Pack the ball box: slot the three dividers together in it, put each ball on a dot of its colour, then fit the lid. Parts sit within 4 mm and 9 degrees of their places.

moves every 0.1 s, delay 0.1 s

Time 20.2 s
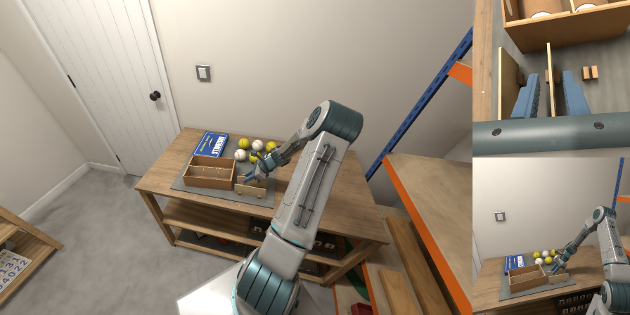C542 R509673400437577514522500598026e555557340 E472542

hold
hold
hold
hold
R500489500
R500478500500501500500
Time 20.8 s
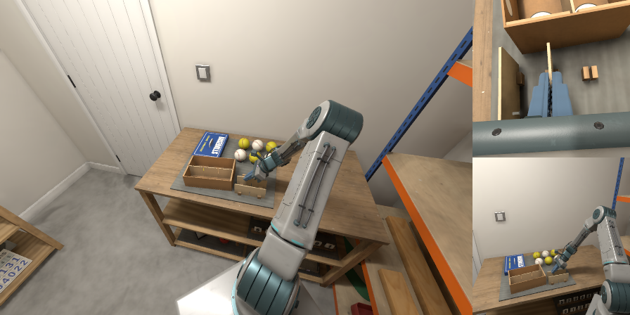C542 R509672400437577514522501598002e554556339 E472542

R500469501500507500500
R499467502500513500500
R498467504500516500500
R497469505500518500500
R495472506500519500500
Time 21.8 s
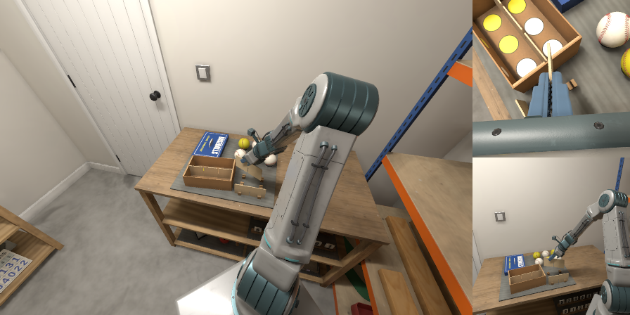C542 R505644405454577544570501571002e538535319 E472542

R487489510501519500500
R486492511501519500500
R484495511500518500500e494499501
R483499511500518500500e504503507
R482502511500519499500e521513515
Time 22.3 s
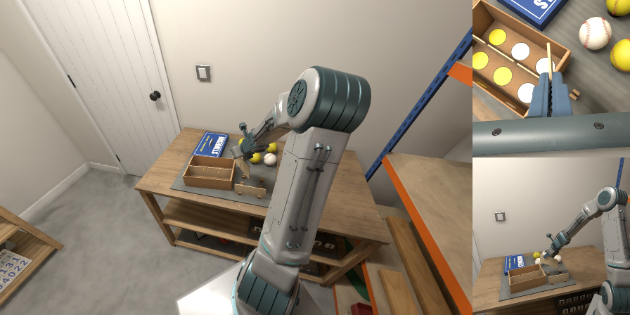C542 R498641410470577556588500547002e533533317 E472542

R481503512500519500500e522517521
R479504514500519500500e509516526
R476508514500518500500
R475511514501518500500
R475513514501518500500
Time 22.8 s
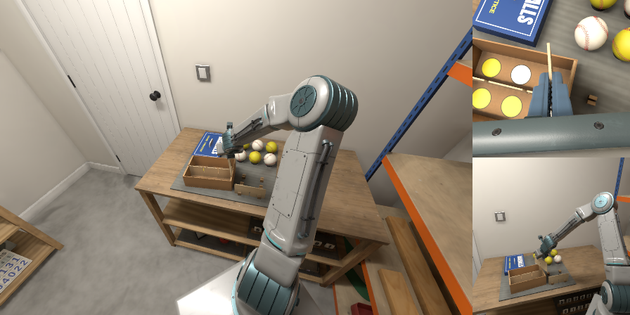C542 R486644417492577563599500512002e537542332 E472542

R477513513500516499500
R480512511500514499500
R485509508500511500500
R490507505500507500500
R494504503500504500500
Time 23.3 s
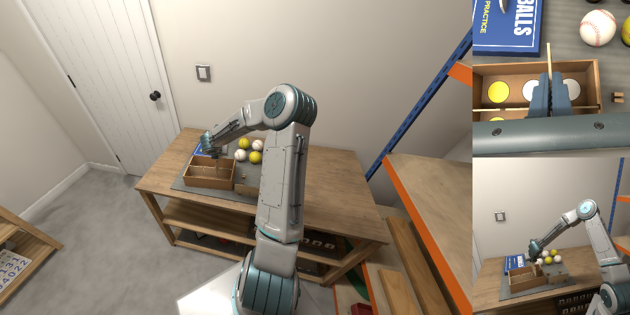C542 R476650422507577563599500489002e527550343 E472542

R497502502500502500500
R499500501500501500500
hold
hold
R500505500
R500510500499500501500
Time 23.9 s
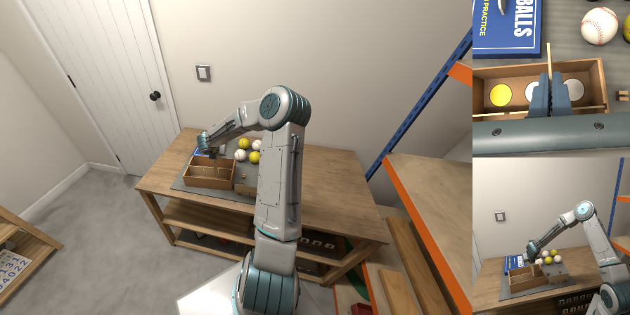C542 R475650423509577563599500487002e526551345 E472542

R500512500
R500512500
R500515500e501511509
R499520500e501514512
R500526500e500517514
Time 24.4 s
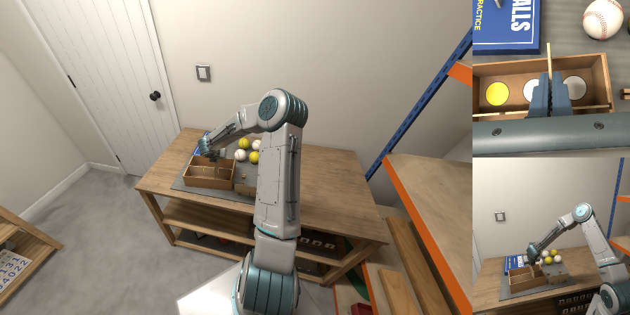C542 R475657423508578563599501487002e526555349 E472542

R500528500e498518515
R500527500e499517514
R500522500e499515511
R500515500e499511508
R500510500
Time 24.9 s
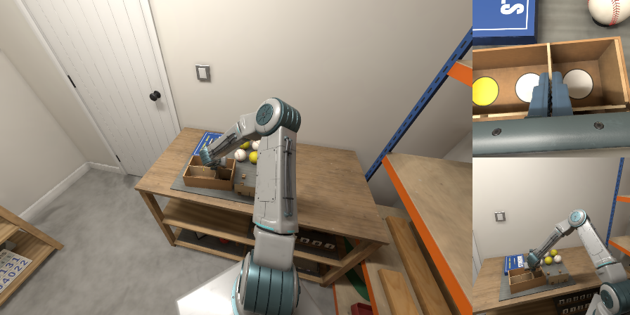C542 R475670423508578563599501487002e525563355 E472542

hold
hold
hold
R501500500500500500518
hold
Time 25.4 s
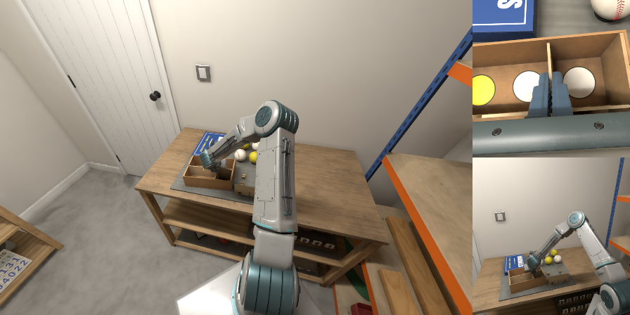C542 R475672423508577563599501487003e525564356 E472542

hold
R500500500
R500494500
R500483500500499500500
R500474500501495500500
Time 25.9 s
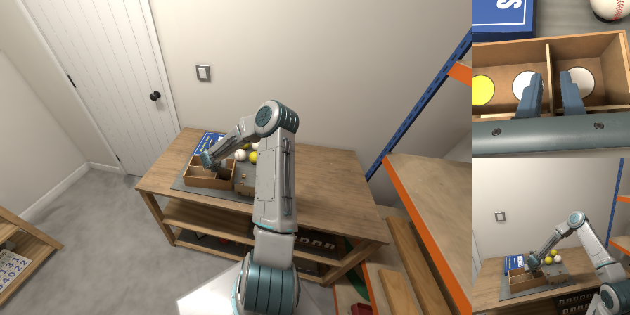C542 R475670423508577563599501487020e525562354 E472542

R500470500503489499500
R501471500503484499500e516479480
R503472500503482500500
R505475498501482500506
R506477495500481500500
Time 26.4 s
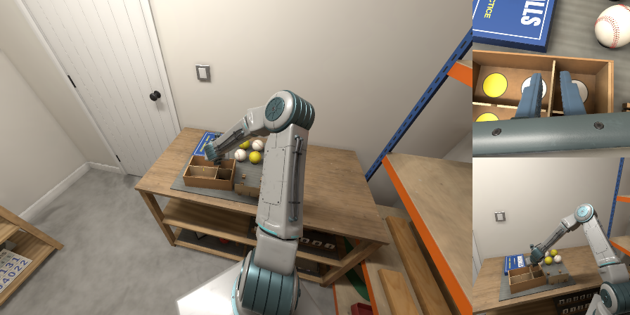C542 R476656423493575566599500510022e532551344 E472542

R508481493500481500500
R512486492499481500500
R514491490497481499500
R514494488496481498500
R516497486496482498500
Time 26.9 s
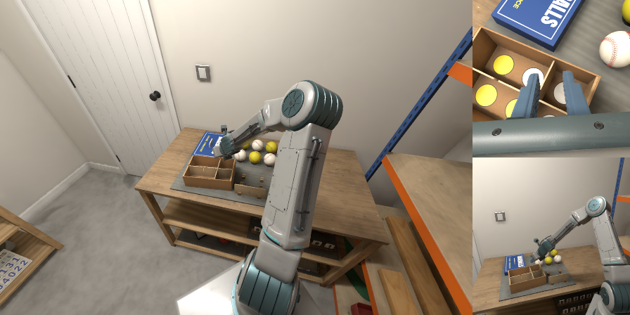C542 R482648419473577558590499543026e533541332 E472542

R518499486496482497500
R521503483495482496500
R524508480494482496500
R526512478495483496500
R524514477496482496500
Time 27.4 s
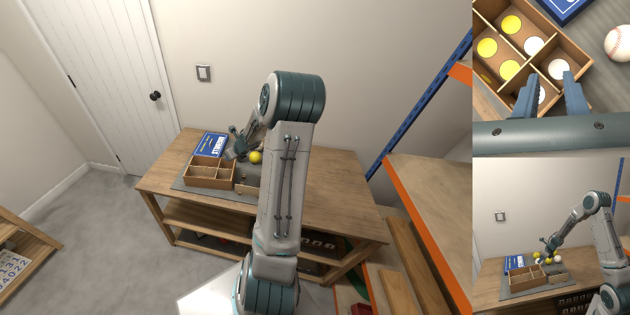C542 R492649410461583541571499570026e524536327 E472542

R521514475498482498500
R518514474500482500500
R516513473501482503500
R513511474501482504500
R510510475501483505500
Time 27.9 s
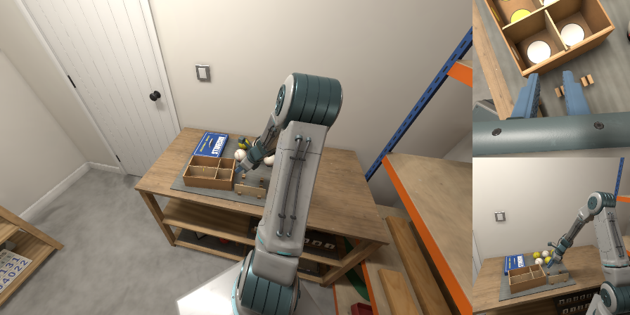C542 R502656397451583526545499589026e534539328 E472542

R508508478502486506500
R506506483502489505500
R505504488501492504500
R503503492500494503500
R501502495
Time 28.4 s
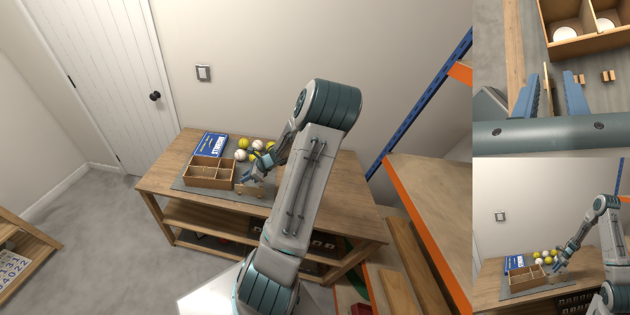C542 R506660387439578516525500597026e542541329 E472542

R500501497
R500500499500499500500
hold
R501500500500500500500
R500500500
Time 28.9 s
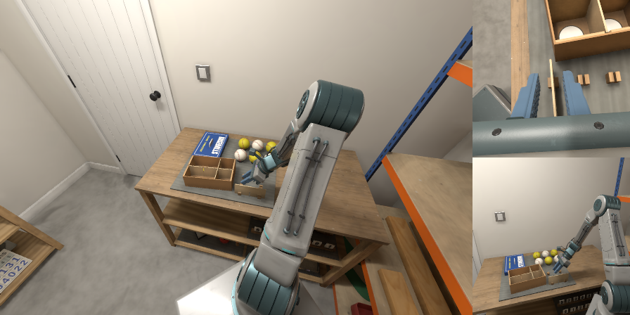C542 R506660387438577514523500597026e542542329 E472542

R500504500
R500513500
R500520500500499500500
R500523499e513516513
R501521500e513515512
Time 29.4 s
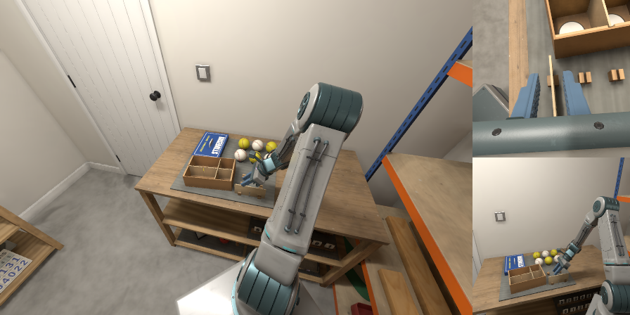C542 R506666386438577514522500597026e546546333 E472542

R501518499e510513510
R500512500e506509507
R500507500
hold
hold
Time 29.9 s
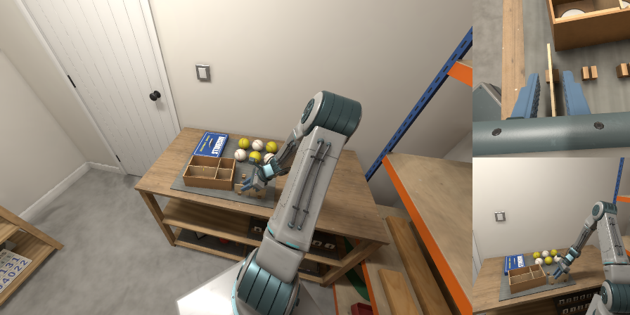C542 R506673386438577514522500597026e549550336 E472542

R500500500500500500474
hold
hold
hold
hold
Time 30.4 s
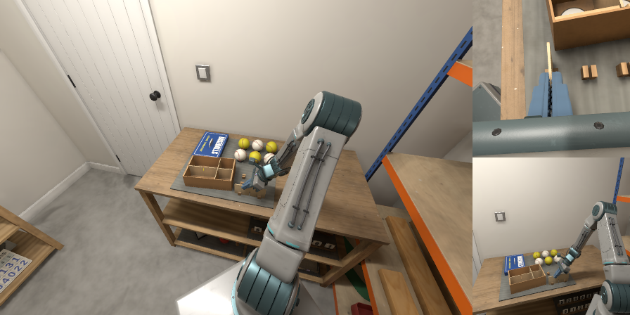C542 R506673386438577514522500597002e549550336 E472542

hold
R499489500
R499477500500501500500
R499465501500507500500
R499460504500514500500
R500461508500517500500
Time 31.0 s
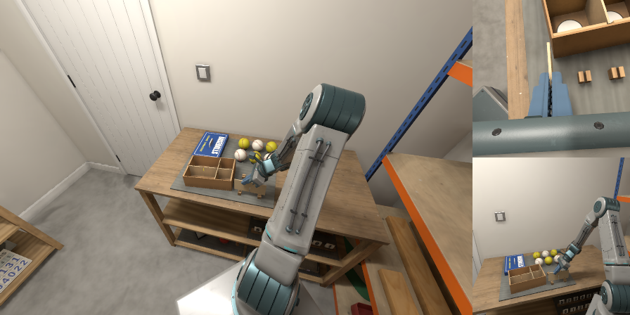C542 R506660387440577520532500595002e543541327 E472542

R499466511500518499500
R497471513500518499500
R495474513500519499500
R492477514500519500500
R489479515500519500500
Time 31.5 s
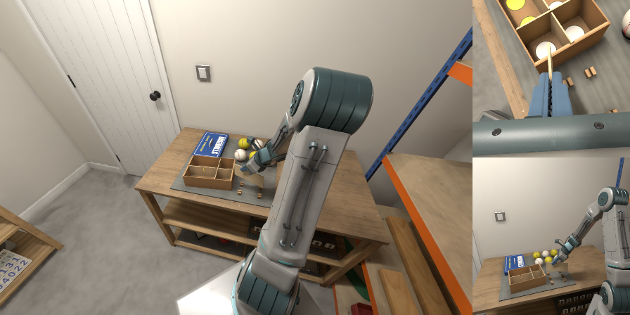C542 R504645394451578538561500579002e532531315 E472542

R486483515500518500500
R484486515500518499500
R481489516500519499500
R478493518500519500500
R474497519500518500500
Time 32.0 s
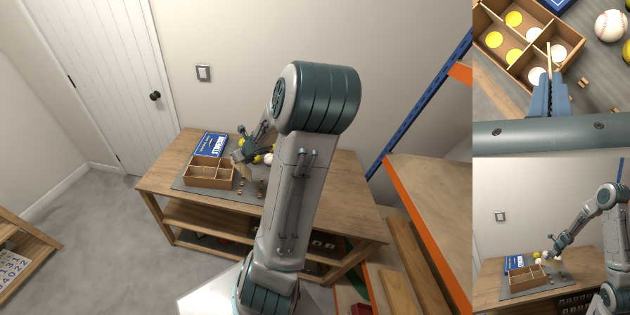C542 R495638402467579552584499554002e524529311 E472542

R471501519500518500500
R466505520501519500500
R462509520501519500500e480510524
R461511522501518500500
R459513522501518500500
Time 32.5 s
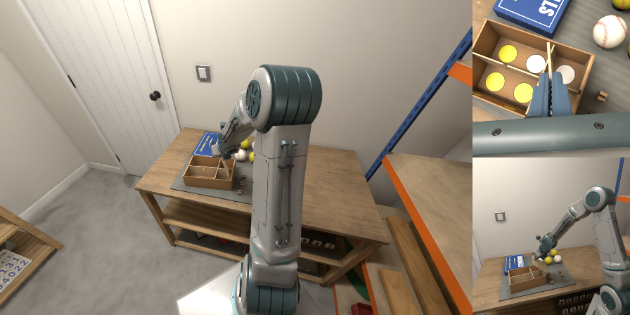C542 R477642412485578560597499524002e514533322 E472542

R461514522501518500500
R463513522501518501500
R468511520501516501500
R474509516501513500500
R482507512501510500500
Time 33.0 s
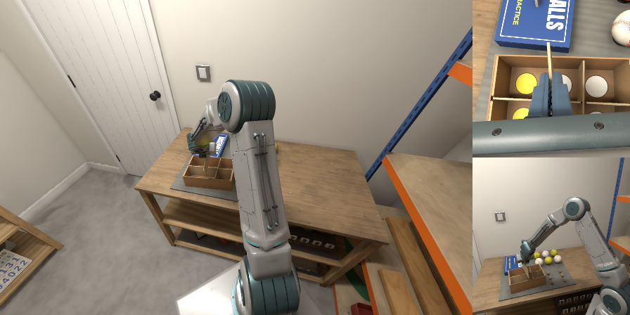C542 R460648423504578563600500494002e501544337 E472542

R487504509501507500500
R492502506500504500500
R496501503500502500500
hold
hold
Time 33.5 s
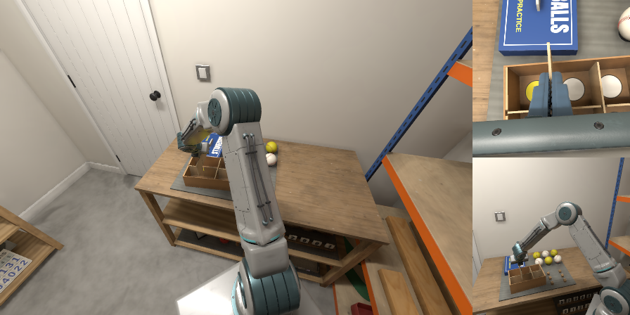C542 R456650425508577563599500487002e497548340 E472542

hold
R500500501
R500501500
R500505500
R500509499
R500511500
R500512500
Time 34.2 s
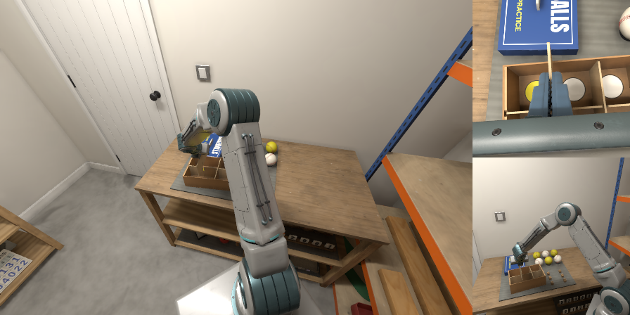C542 R456652425508577563599500487002e496549341 E472542

R500516500
R500520500
R500525500
R500529499e494516513
R501527500
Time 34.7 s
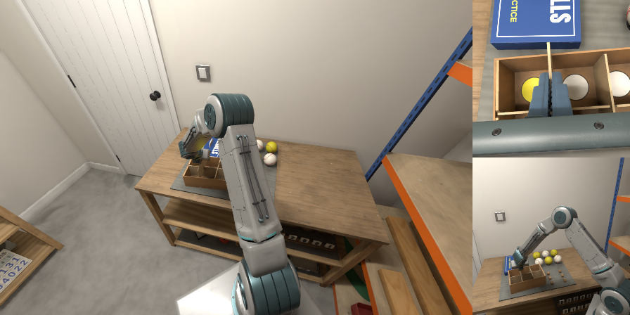C542 R456662426508577563599500487002e493555346 E472542

R501522500
R500515500
R499510499
R500505500
hold
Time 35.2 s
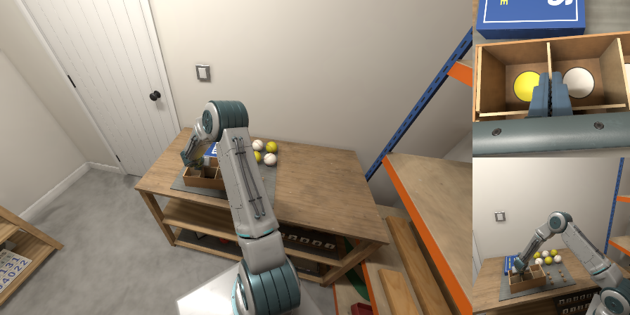C542 R456671425508577563599500487002e492559349 E472542

hold
hold
R500500500500500500518
hold
hold
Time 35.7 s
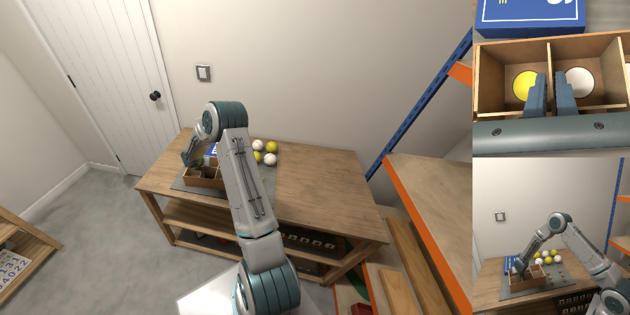C542 R456672426508577563599500487020e492559349 E472542

hold
R500493500
R500482500
R502470501501496500500
R505461503501489501500
R514462508501484501500
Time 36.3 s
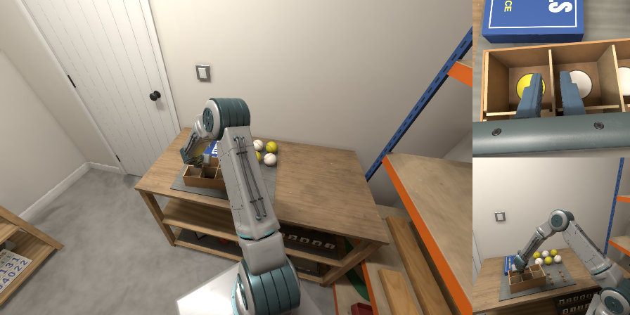C542 R456665426507577564599500489020e493555346 E472542

R525472513502481501500
R536488517502481500540e536491497
R544501519501482500540e545501508
R548510521501483500540
R549514522501483501524
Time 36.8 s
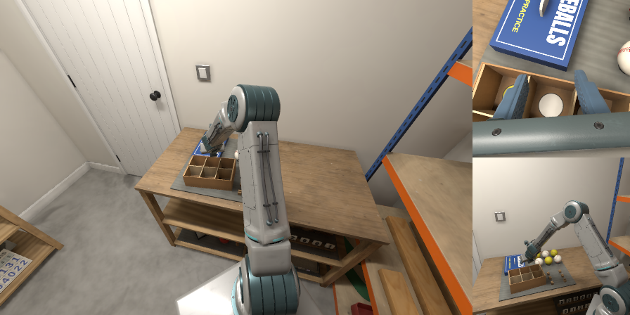C542 R470654433486575565598500520060e510547342 E472542

R549514522501483501500
R549513521502483501500
R545512519502485501500
R541511517502487500500
R532508514501489500500
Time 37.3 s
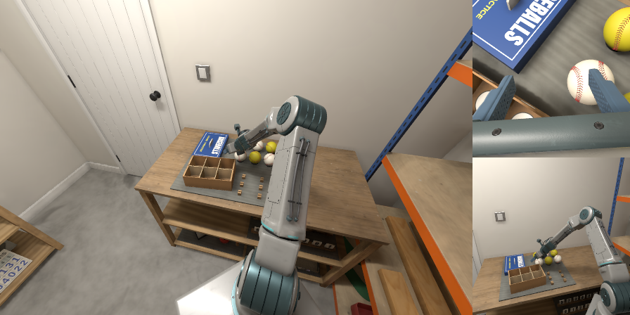C542 R497662444466573559587501550084e544561349 E472542

R523506510501492500500e514513504
R515504507501495500500e505508503
R508503504500497500500e501504502
R504501502e500502501
R502500501500499500500e500501501
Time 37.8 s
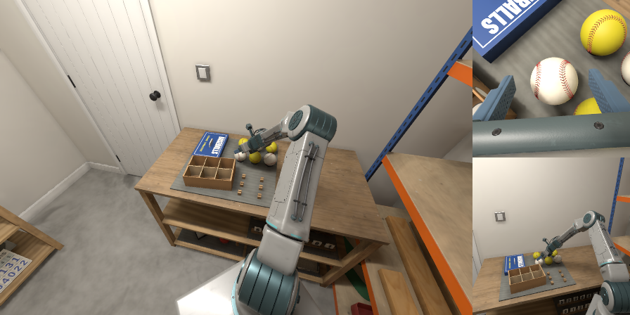C542 R506664448459573555580500559084e548565350 E472542

hold
hold
hold
R497506502
R495513505
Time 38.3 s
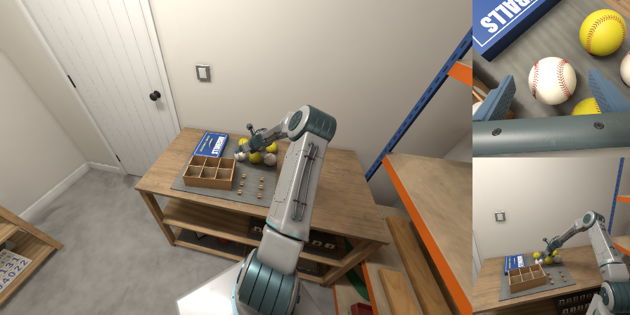C542 R506665449459573555580500560084e548566351 E472542

R494518507
R494518507
R496515506
R497512504
R498507503
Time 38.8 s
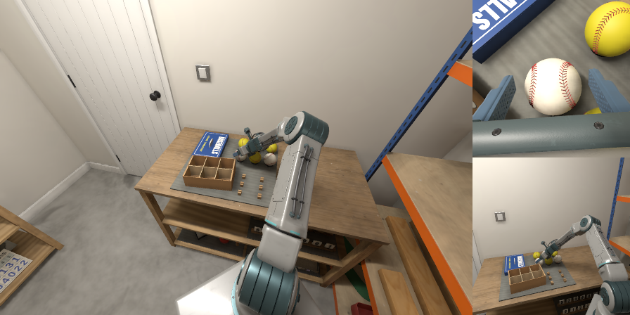C542 R504673452459573555580500560084e547573356 E472542

R499503501
hold
R500500500500500501481
hold
hold
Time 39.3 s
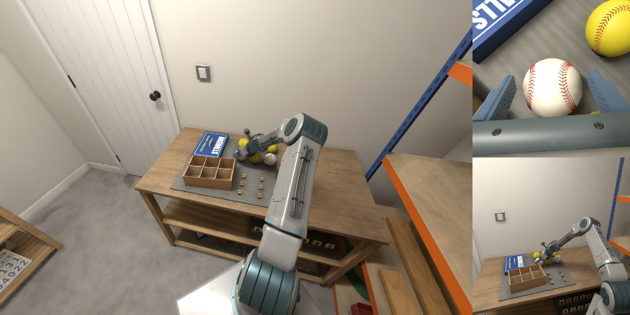C542 R504674452458572555580500560071e547574356 E472542

hold
hold
R500500500500500500494
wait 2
R500488499
R499475498
R496460493500500499500
R493454485499500498500
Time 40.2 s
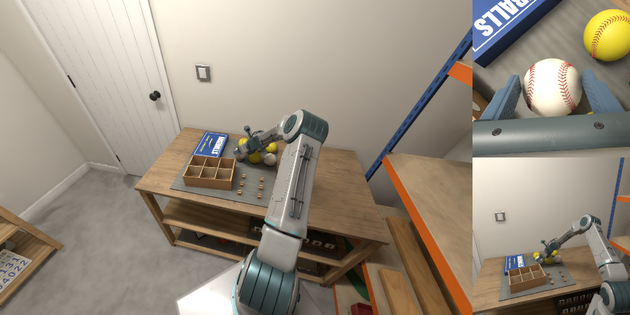C542 R503665451458573555580501560070e544567353 E472542

R488457473498500498500
R481467461
R478482453498500499500
R477494449
R475501448498499499500
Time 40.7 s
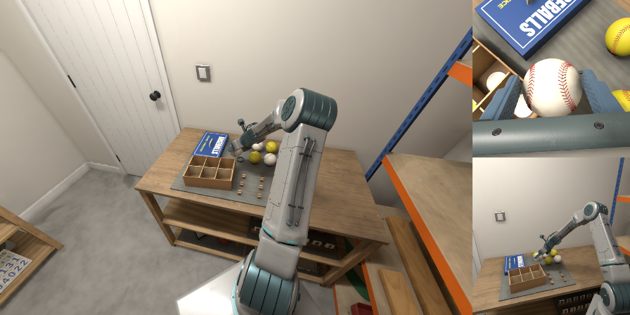C542 R494651431461575553580500560070e539548339 E472542

R476503449
R478503453
R481503459498500500500
R486502469
R488501479
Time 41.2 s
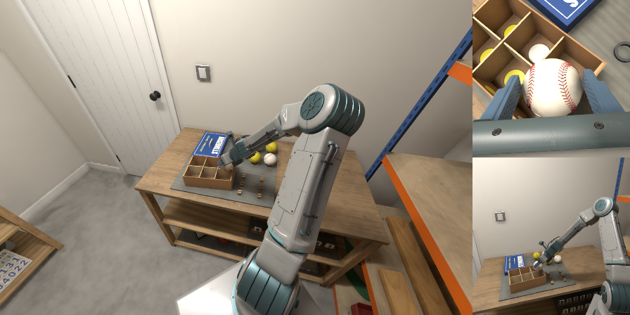C542 R484652410461577551580500560070e545545332 E472542

R493501487
R497500493
R498500497500499500500
hold
R500500500
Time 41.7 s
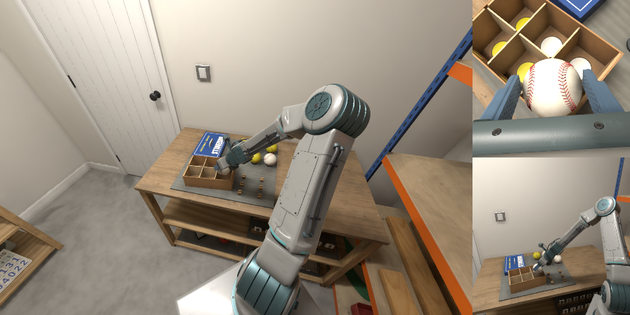C542 R481653405461577550579501561070e547545331 E472542

hold
R500501499
R500509499
R500518499500500499500
R501524499
R500525499
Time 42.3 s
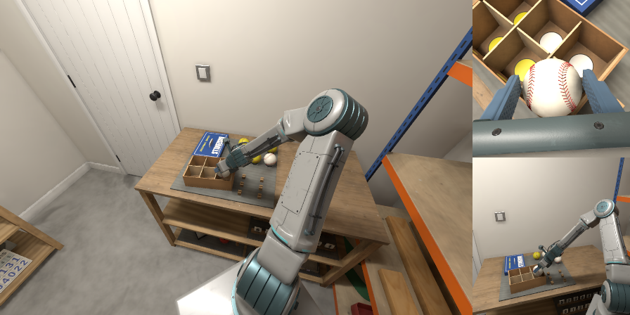C542 R481659404461577550579500561070e552551336 E472542

R500522499
R500517500
R500510500
R501505500500501500510
hold
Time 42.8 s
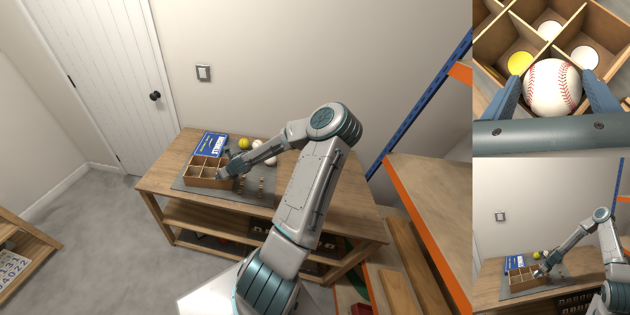C542 R481667405461577551579500561070e556559341 E472542

hold
hold
hold
R500500500500500500492
hold
hold
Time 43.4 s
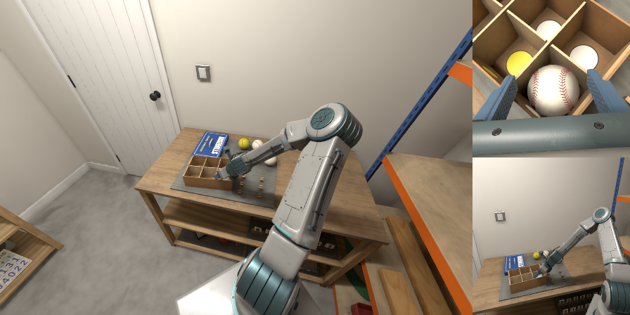C542 R481667405462577551580500560073e557560341 E472542

hold
hold
R501488500
R504478503
R516477514501500500500
R530485527501500501512
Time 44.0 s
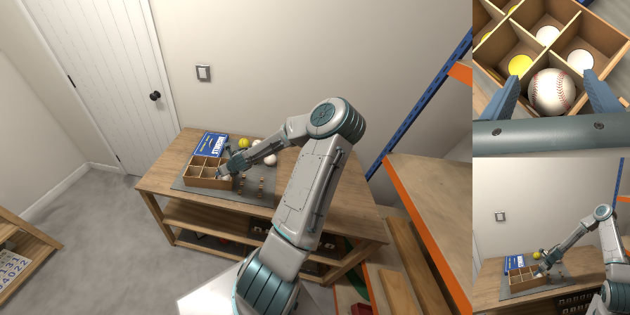C542 R484661407462577551580499560072e554553337 E472542

R540495535501500502500
R543502536
R543506537502500501500
R543507538
R544507537
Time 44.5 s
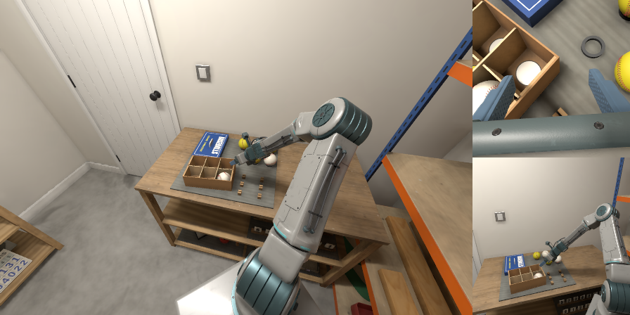C542 R503661424460575553580500560084e556554336 E472542

R542506536501501501500
R539505533502501501500e509518511
R534505529e508517510
R526503521e502512509
R516502515e497507508
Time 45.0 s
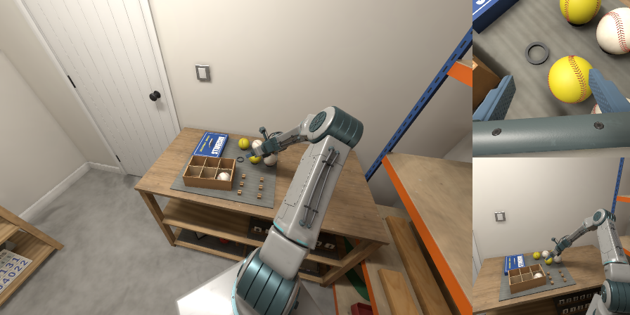C542 R524664441459574554580500560084e558563343 E472542

R510501509e498504505
R506501505e499503503
R503501502e500502501
R501499501501500500500e500501500
hold
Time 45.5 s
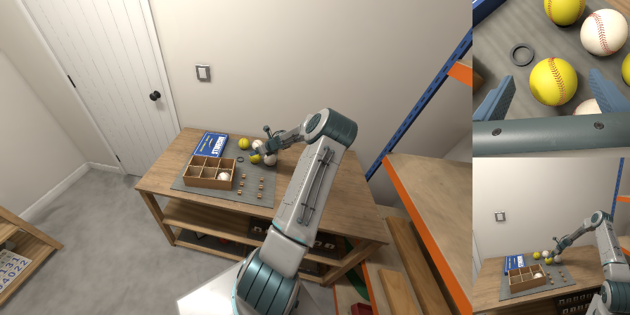C542 R527664444459573555580500560084e558565345 E472542

hold
R498506502
R496513505
R495518506
R496517506
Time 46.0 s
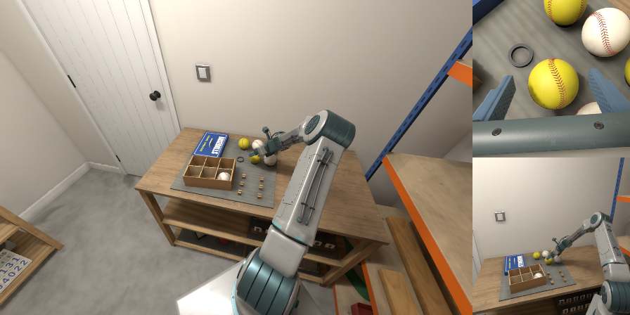C542 R526667445459573555580500560084e558567346 E472542

R497515504
R497511504
R498507502
R499503501
hold
